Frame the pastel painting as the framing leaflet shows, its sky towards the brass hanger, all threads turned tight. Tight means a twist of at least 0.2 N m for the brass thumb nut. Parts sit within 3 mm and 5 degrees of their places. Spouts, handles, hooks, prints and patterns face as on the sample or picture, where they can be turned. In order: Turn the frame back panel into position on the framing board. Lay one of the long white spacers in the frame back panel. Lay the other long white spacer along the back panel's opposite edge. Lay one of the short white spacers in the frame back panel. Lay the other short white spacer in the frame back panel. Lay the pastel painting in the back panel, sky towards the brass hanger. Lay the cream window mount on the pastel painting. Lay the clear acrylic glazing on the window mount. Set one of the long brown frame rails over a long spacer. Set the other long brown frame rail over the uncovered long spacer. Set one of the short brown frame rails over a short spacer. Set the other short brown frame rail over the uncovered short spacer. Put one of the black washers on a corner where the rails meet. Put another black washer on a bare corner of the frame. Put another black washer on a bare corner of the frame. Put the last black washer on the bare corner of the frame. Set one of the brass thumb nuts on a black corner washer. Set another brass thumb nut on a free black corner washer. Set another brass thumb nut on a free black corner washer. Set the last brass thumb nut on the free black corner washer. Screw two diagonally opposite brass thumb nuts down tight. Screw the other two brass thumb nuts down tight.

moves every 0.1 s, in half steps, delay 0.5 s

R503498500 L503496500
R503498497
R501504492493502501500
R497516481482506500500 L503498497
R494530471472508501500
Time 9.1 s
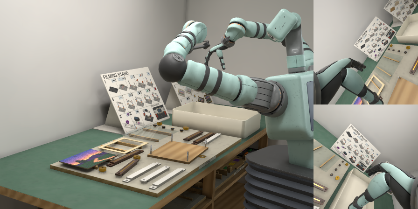C512 R567560754500600500428500569081t513490603i518589604m503590605e654524766 L520563685500600500572500431080t513510603i518411604m503410605e515544602

R492542460462512498500
R491548447448518495500e478536514
R491552434435526492500e473544515
R492552423427532489500
R492548414418538481500
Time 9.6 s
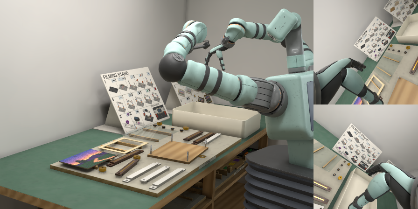C512 R567562752500600493429505571081t513490603i518589604m503590605e653525766 L520563685500600500572500431080t513510603i518411604m503410605e515544602

R496540409406546470500
R496526409397552459500e475594516
R494510416389556447500e482604513
R491490428383556437500e489614509
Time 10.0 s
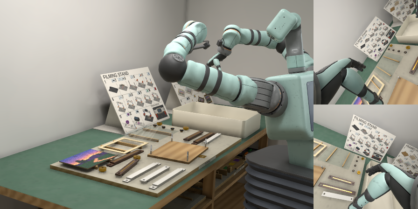C512 R564572740500590457440535572081t513490603i518589604m503590605e648533769 L520563685500600500572500431080t513510603i518411604m503410605e515544602

R485468452382550433500e497610503
R473450484386544437500e503594497
R458436512395542448500e507572496
R444428540404544459500e509548498
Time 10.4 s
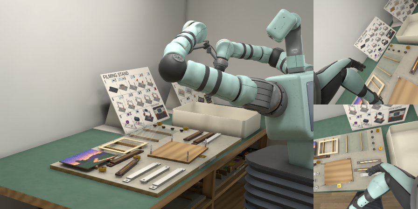C512 R562580719491543410476587544081t513490603i518589604m503590605e642551773 L520563685500600500572500431080t513510603i518411604m503410605e515544602

R433430566413550466500e507524499
R424438586424556470500e507506502
R421456605433560468500e505494503
R426480619439564463500e505488503
